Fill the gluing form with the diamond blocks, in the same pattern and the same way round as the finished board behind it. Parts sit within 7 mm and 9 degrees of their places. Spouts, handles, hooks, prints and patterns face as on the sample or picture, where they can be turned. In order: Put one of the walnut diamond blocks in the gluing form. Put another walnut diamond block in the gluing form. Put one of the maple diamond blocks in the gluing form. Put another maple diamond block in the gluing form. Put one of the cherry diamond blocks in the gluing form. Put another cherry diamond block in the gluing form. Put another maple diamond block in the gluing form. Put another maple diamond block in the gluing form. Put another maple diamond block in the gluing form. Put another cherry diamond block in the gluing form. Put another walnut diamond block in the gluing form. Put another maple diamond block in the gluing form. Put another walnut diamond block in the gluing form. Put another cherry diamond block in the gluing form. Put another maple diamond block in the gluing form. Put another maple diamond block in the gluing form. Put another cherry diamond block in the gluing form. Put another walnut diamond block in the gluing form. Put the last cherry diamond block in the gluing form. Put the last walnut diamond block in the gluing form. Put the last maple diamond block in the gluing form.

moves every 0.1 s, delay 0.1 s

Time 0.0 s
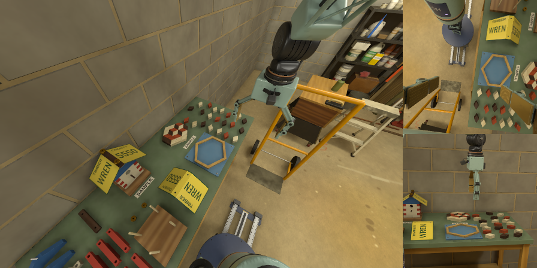C550 R561613353500600500415500553176e554446269

hold
R501500500
R502500499 B501500502
R503500498500501500500 B502500504
R504500497 B503500505
R505500496500501500500 B504500507
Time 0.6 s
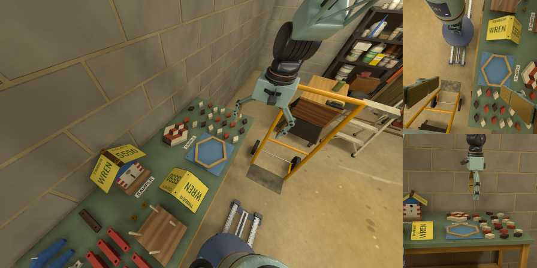C550 R561613352500600500416500554176e554446269

R506500495500502500500 B504500508
R507500494500502500500 B505500510
R508500493500502500500 B506500512
R510500492500503500500 B507500513
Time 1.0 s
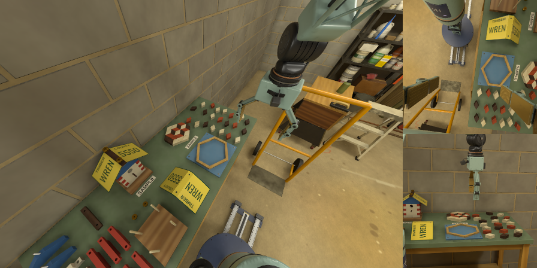C550 R564613350500600500417500556176e556445267

R510500492499503500500 B508500515
R511500491499503500500 B508499516
R512500490500504499500 B509499517
R513500488500504499500 B510500518
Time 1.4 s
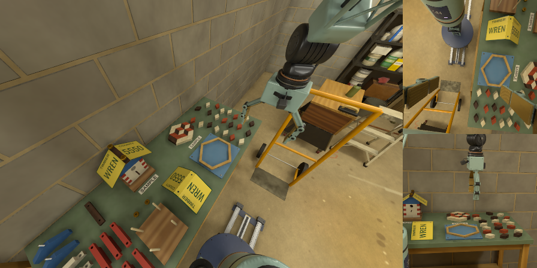C550 R568613347499600500419500559176e557445265

R511500489500504500500 B511499520
R513500489499504500500 B511499521
R514499486499504500500 B511499521
R512501487500504499500 B511498522
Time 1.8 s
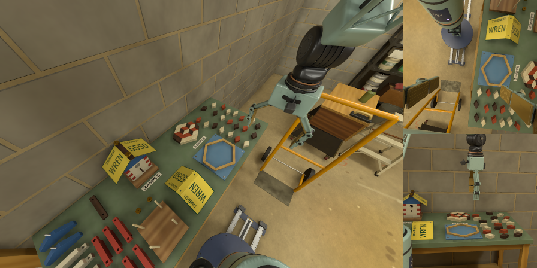C550 R574613342500600500423499564176e559444261

R514500485500505499500 B512498523
R512500485499505500500 B513498523
R512500485499505500500 B513498524
R513500485499505500500 B512498524
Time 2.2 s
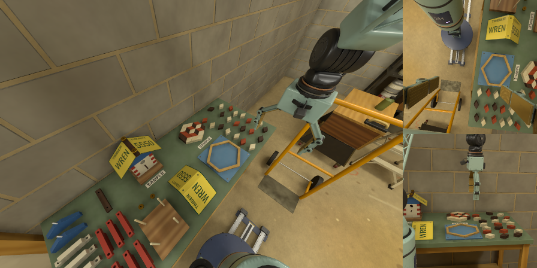C550 R580613335500600500428500569176e561442257

R511499485500505500500 B512497524
R512500485500504499500 B513497524
R511500484499504499500 B513497524
R510500486499505500500 B512496524
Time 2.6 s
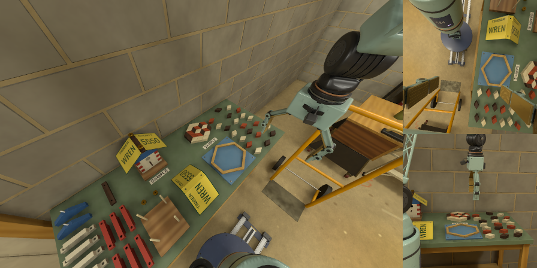C550 R584613329499600501433499574176e562441253

R511500484499505500500 B512496524
R509500485500505500500 B512497523
R508501487499504500500 B512497523
R508499485499504500500 B511496522
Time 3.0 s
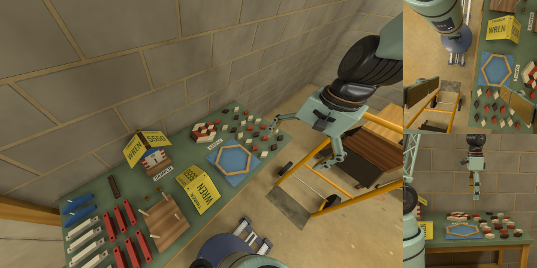C550 R589613322500600501439499579176e563440248

R508500487499504499500 B510495521
R507500487500504499500 B510496520
R506500488500504500500 B510497520
R505500489499504500500 B509496519
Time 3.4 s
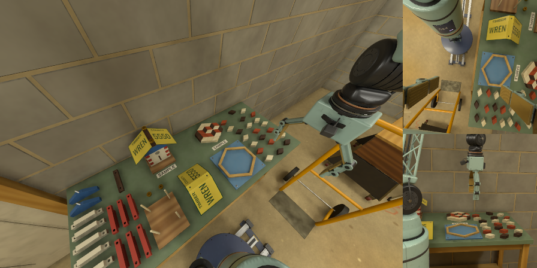C550 R592613316500600501444500583176e563439244

R505500489499503500500 B508496517
R505500490500503500500 B508497515
R504500492500503500500 B507497514
R504500492499503500500 B506496513
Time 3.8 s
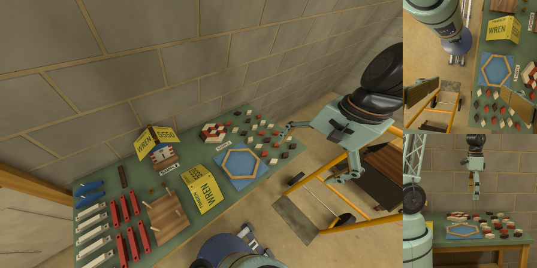C550 R595613311500600500449500586176e563439241

R503500494499502500500 B505497512
R503500494500502500500 B505498510
R501500495 B504498508
R502500495500501499500 B503498507
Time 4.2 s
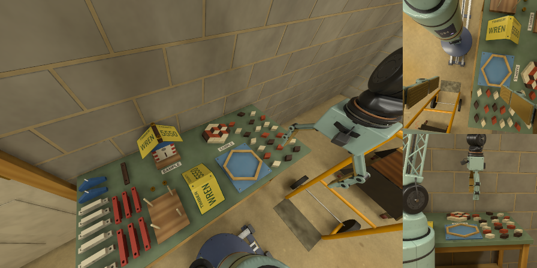C550 R596613308499600500452500588176e563439240

R501500497 B502499505
B501499503
hold
hold
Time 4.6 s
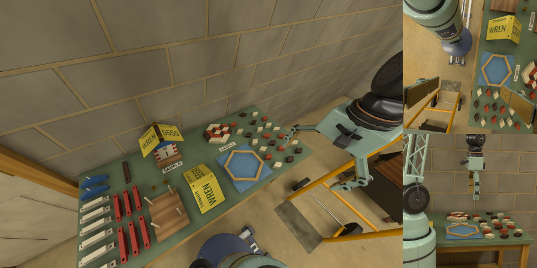C550 R597613307500600500453500588176e563438238

R500500500
hold
hold
hold
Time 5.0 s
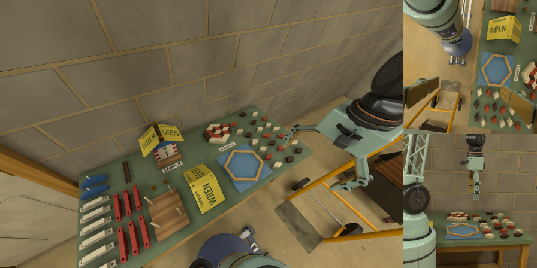C550 R597613307500600500453500588176e562438239

hold
R504501506500501500460
R509502513500503500460
R517505521500505500460
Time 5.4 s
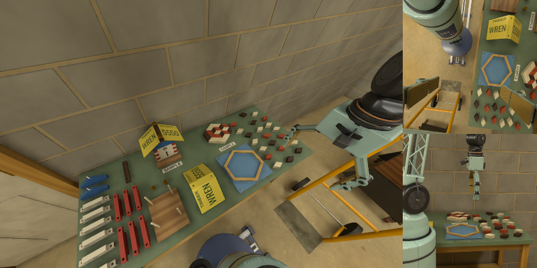C550 R597613308500600500453500588176e563439240

R522508527500506500460
R527514534500507500460
R531519539500509499460
R534522540501509499460
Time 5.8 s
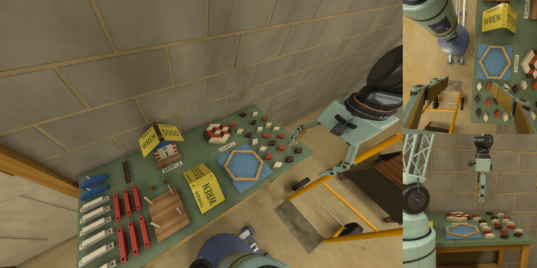C550 R606617319499600499461500592126e571442253

R534525538502509499460
R533527536502509499460
R533529536502508498463
R533530534502508498500
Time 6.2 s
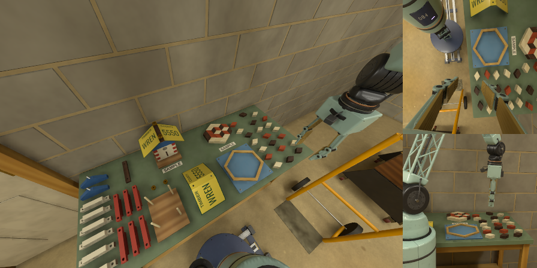C550 R621628336498600499475501597068e585451273

R532531532502508498500
R530530529502507498500
R527528526502506498500
R521522520502505498500
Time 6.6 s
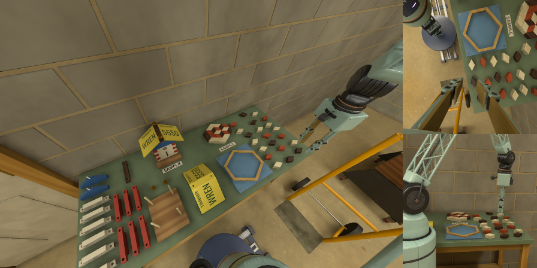C550 R635641350498600498486501599046e598463289

R516517515502504498500
R510511509
R507507506502501498500
hold
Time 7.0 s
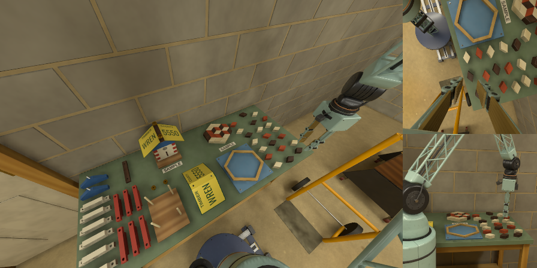C550 R642649357499600499492501600046e604471297

hold
hold
R500500500500500500500
hold
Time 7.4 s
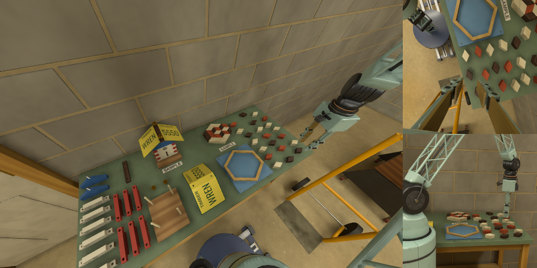C550 R643650357500600500492500600046e604471297

hold
R500502500
R500507500e500507500
R500514500e499514499
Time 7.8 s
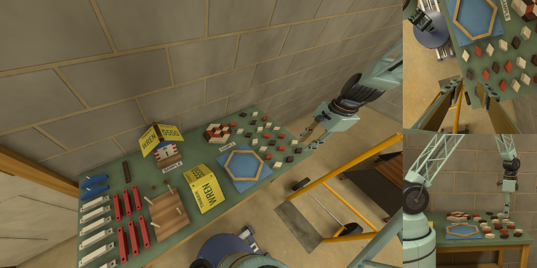C550 R643650357500600500493500600046e605471298

R500520500e500520500
R500525500e501523502
R500525500e501523502
R500523500e500522501
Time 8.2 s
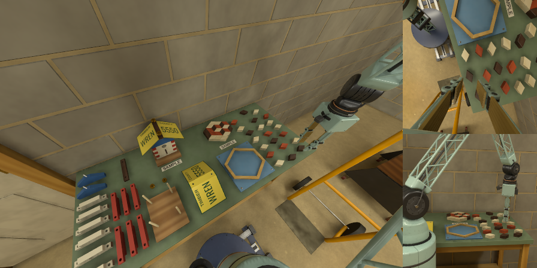C550 R643651357500600500493500600046e605473298

R500520500e499520500
R500520500e499520500
R500520500e500520500
R500520500e500520500
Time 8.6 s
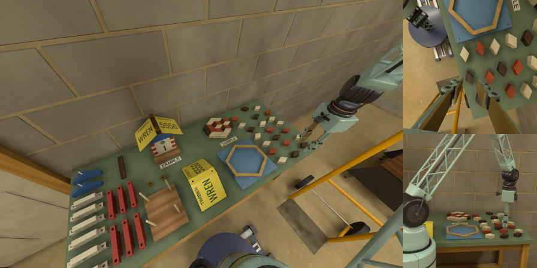C550 R643651357500600500493500600046e605472298

R500520500e500520500
R500519500e499519499
R500516500e498518498
R500511500e497514496
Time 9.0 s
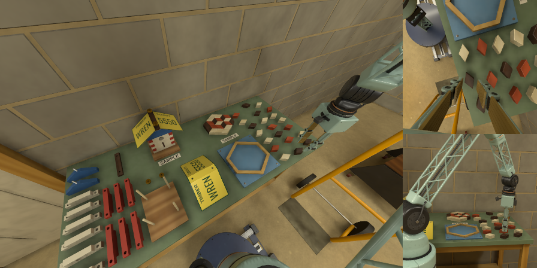C550 R643652357500600500493500600046e605473298

hold
hold
hold
hold
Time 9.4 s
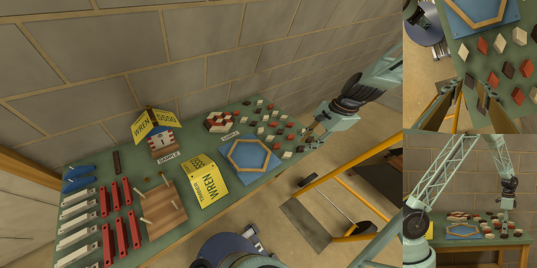C550 R643649357500600500493500600046e604471297

hold
R501513499
R501525499500500500480
R501522499
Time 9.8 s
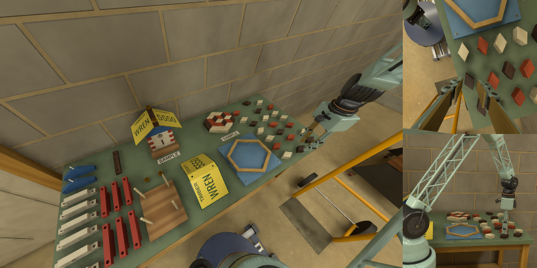C550 R643651357500600500493500600046e605472299

R500508499
hold
R500501500
R500501500
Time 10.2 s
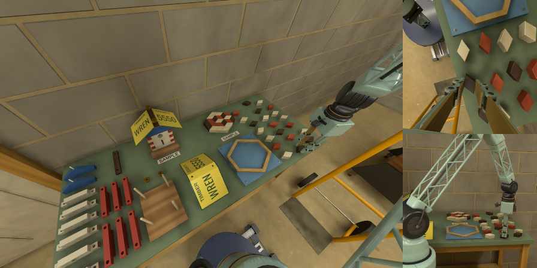C550 R643657357500600500493500600033e607475301

hold
R500501500500500500490
R500500500
R500492500
R499483500
R493477499500498500500
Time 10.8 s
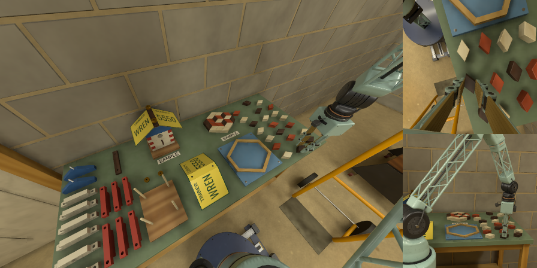C550 R643656357500600500493500600033e607474300

R485478498500496500500
R473482496500493500500
R463486495499490500500
R454492495499488500500
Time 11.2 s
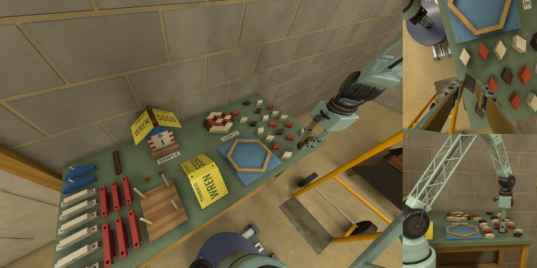C550 R636647356500600501486499599033e600467295

R448496493499486501500
R445499493500485502500
R445500492499485502500
R446500493499485502500
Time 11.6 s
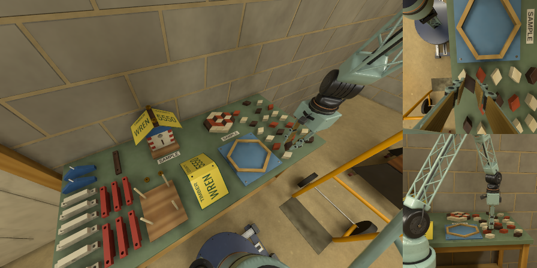C550 R615644353502600501466500594033e586462293

R446500493499485502500
R446500493500485503500
R445500493499485503500
R445500492499485503500
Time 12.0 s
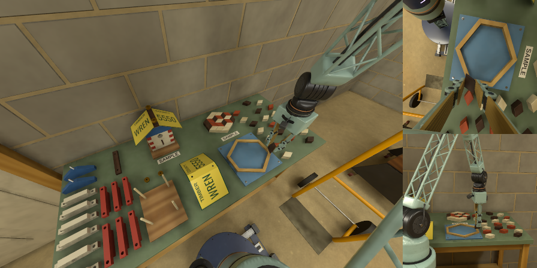C550 R591644350503600501446501584033e572458291

R446501493499486502500
R446501493500486502500
R446501493500485503500
R450501493499486503500
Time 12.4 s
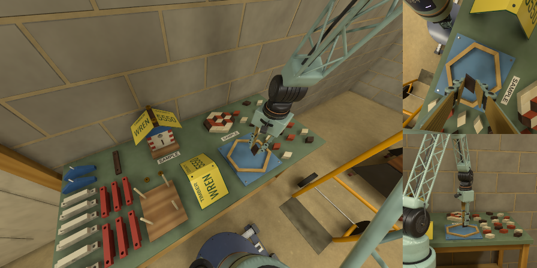C550 R567644347503600501429502570033e559456290

R456502495499488503500
R465503496499491503500
R474503496499493503500
R484502498500496502500
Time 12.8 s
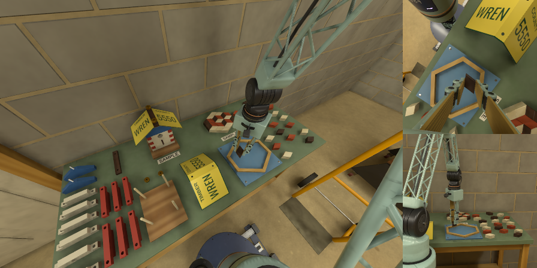C550 R548645345502600501417502556033e548455290

R492502499500498502500
R498501500
hold
hold
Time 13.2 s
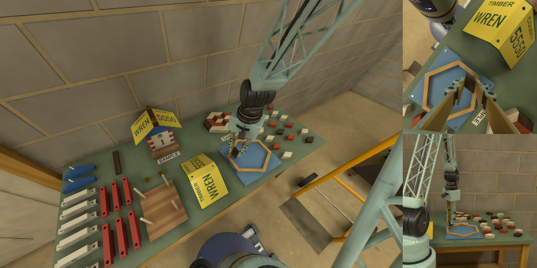C550 R543645344500600500415500552033e546455290

hold
hold
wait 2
R500502499
R501505498
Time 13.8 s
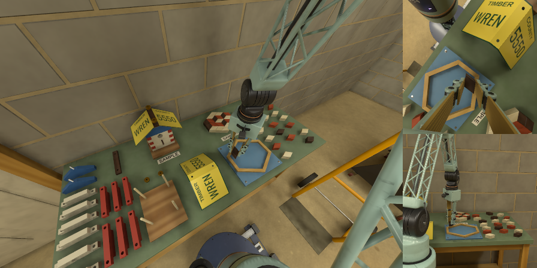C550 R544646344500600500415500552033e546456290

R501508498
R501511499
R500512500
R500511500
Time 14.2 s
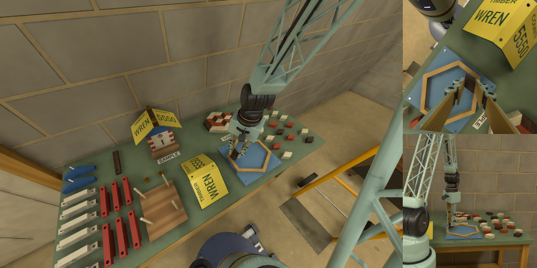C550 R544650343500600500415500552033e546457293

R498509500
R498509500
R498506499
R499503500500500500513
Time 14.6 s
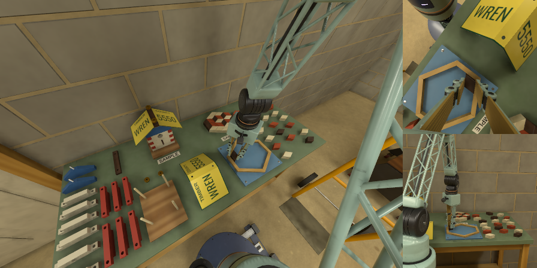C550 R543654343500600500415500552033e546460298

hold
hold
R500500499
hold
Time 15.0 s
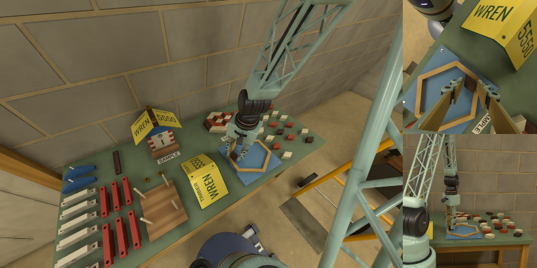C550 R543654343500600500415500552046e545460299

hold
hold
R500490500
R501481502
R506482508
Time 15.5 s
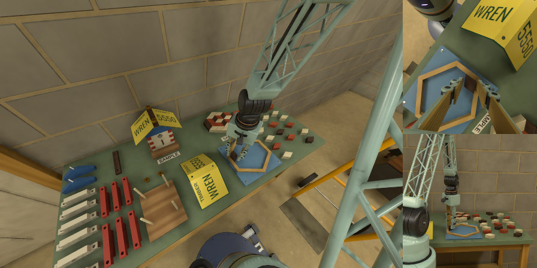C551 R543653343500600500415500552046e545459297

R512491518
R518497528499501500500
R523499534500502500500
R528501540500503500500
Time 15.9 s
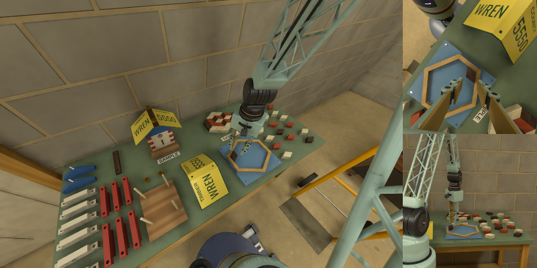C550 R548647350500600500415500553046e549458296

R530500542501503499500
R530501544501503499500
R530500544
R530500544501502499500
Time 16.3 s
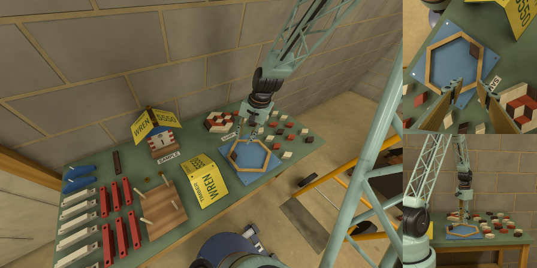C550 R559647366499600499417500556046e557464304

R530500544502503498500
R530501544502503498500
R529502543502503499500
R528504541
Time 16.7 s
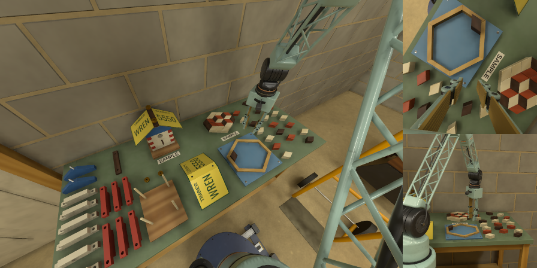C550 R573647387499600498420500560046e564472314

R525505536502502498500
R519506528
R513506521502501499500
R508505513
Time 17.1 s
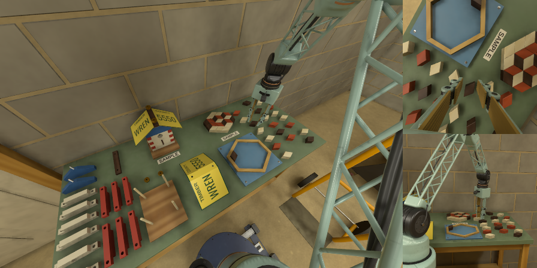C550 R584649403499600498421501562046e570480323

R504504507
hold
hold
hold
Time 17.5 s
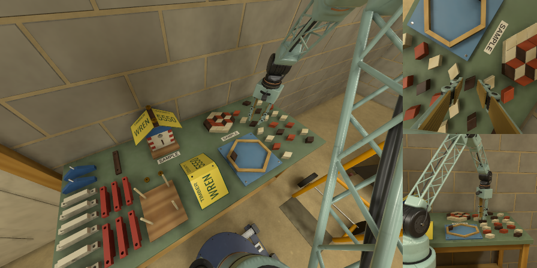C550 R587651407499600499422500562046e571483325

R500500500
hold
hold
R499511500
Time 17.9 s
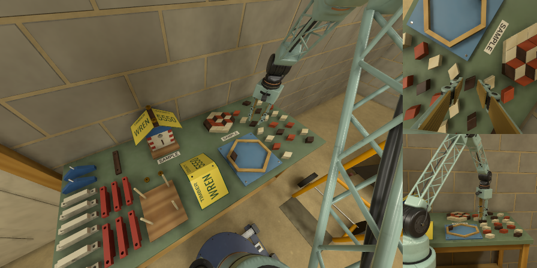C550 R587651407500600500422500562046e571483325

R499521500500500499479
R500519500
R500506500
R500501500
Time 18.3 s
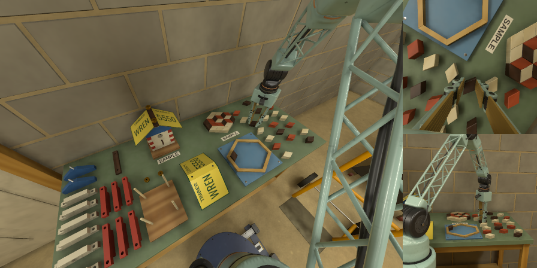C550 R586657407501600499422501562033e571486328

hold
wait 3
R500499500
R500492500
R499483499
